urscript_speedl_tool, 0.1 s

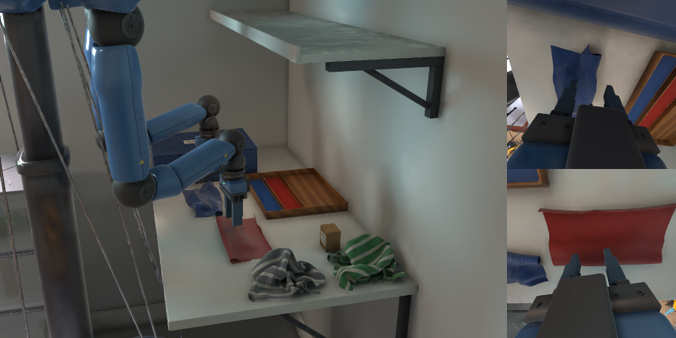R -63 656 1361, 0 100 1, 37 1 -93, 46. L -148 628 1659, 0 100 0, 97 0 23, 51. Base. Camera 709, 0 35 94, 100 1 0

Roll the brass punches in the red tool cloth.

speedl(in_tool([-0.002, 0.039, 0.005, -0.03, 0.01, 0.41]), a=5) # right
rq_move(130) # right
speedl(in_tool([0.000, 0.000, 0.000, 0.00, 0.00, 0.00]), a=5) # left
rq_move(116) # left
set_base([0.000, 0.000, 0.00])
